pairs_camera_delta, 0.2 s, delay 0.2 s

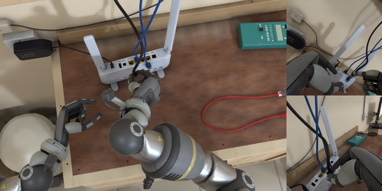R -18 -49 832, -37 -42 83, 87 -48 14, 1, tips 13 30 104, 13 49 105, 5 38 53, -8 36 47, -19 35 43. L -115 33 814, 90 -35 25, 41 87 -27, 11, tips 13 -22 105, 13 -56 105, 5 -36 63, -8 -34 55, -18 -32 50. Camera 916, 0 -29 -96

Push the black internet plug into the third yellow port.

R: position x=+7 y=+6 z=-2 rotation rx=-3.2 ry=-2.1 rz=-14.9 grip=-1 thumb thumb_x=+4 thumb_y=+28 thumb_z=-14 index index_x=+6 index_y=-27 index_z=-14 middle middle_x=+0 middle_y=+0 middle_z=+0 ring ring_x=+0 ring_y=+0 ring_z=+0 little little_x=+0 little_y=+0 little_z=+0 | L: position x=+0 y=+0 z=+0 grip=+1 index index_x=+0 index_y=+0 index_z=+0 middle middle_x=+0 middle_y=+0 middle_z=+0 little little_x=+0 little_y=+0 little_z=+0
